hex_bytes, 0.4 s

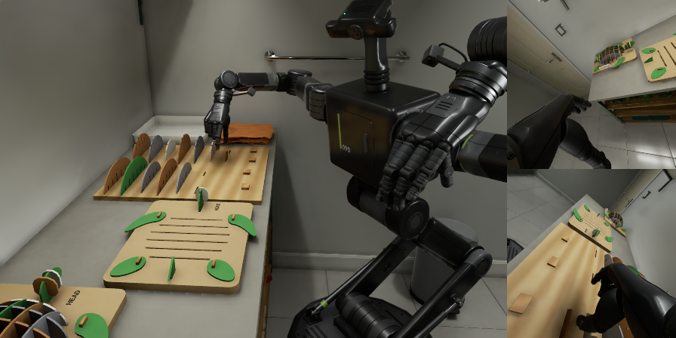R -117 469 1396, -1 100 -3, -26 -3 -96, 43, tips 15 6 124, 15 86 125, 6 43 75, -10 40 66, -22 39 60. L 232 252 543, 0 100 0, 90 0 43, 96, tips 15 12 123, 21 -106 124, 4 -106 125, -13 -107 122, -28 -104 102. Base. Camera 1362, 0 38 93, 100 1 0

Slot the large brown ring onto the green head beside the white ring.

8286528D97E88096348B48008008008008008008008008008008008008008008008048017FE800800800000800800800800800800800800800800800800800800800800800800
